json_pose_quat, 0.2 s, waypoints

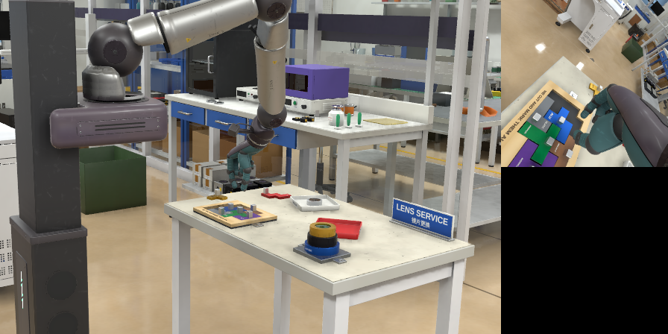R 467 145 80, 0 -2 -100, -11 99 -2, 12, tips 15 28 124, 15 66 125, 6 43 74, -10 40 66, -21 39 60. Base. Camera -517 -1449 544, 53 82 -22, 84 -53 2
{"arm": {"position": [0.467, 0.145, 0.080], "rotation": [0.001, 0.055, -0.998, 0.008], "gripper": 0.012, "thumb": [0.015, 0.028, 0.124], "index": [0.015, 0.066, 0.125], "middle": [0.006, 0.043, 0.074], "ring": [-0.010, 0.040, 0.066], "little": [-0.021, 0.039, 0.060]}, "base": [0.000, 0.000, 0.000]}

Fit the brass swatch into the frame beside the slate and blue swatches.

{"arm": {"position": [0.481, 0.216, 0.081], "rotation": [-0.002, 0.086, -0.996, 0.003], "thumb": [0.015, 0.027, 0.125], "index": [0.014, 0.066, 0.126], "ring": [-0.010, 0.040, 0.065]}}
